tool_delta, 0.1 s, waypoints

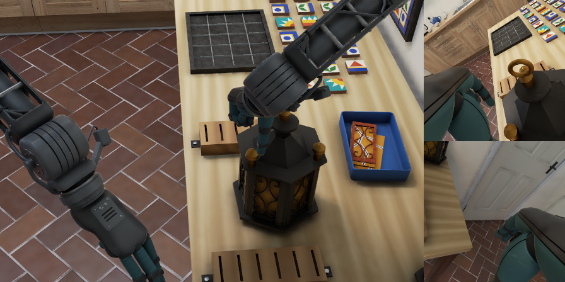R -125 747 511, 1 100 0, 77 -1 -63, 96, tips 15 -12 123, 21 106 124, 4 106 125, -13 107 122. L 78 711 764, 0 100 0, 30 0 -95, 42, tips 16 -8 124, 15 -85 125, 6 -44 71, -10 -41 63. Base. Camera 1752, 0 69 72, 100 0 0

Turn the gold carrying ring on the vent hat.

R500500500 L505498470500500473499t500501500i500500500m500501503r500501503 B500500500
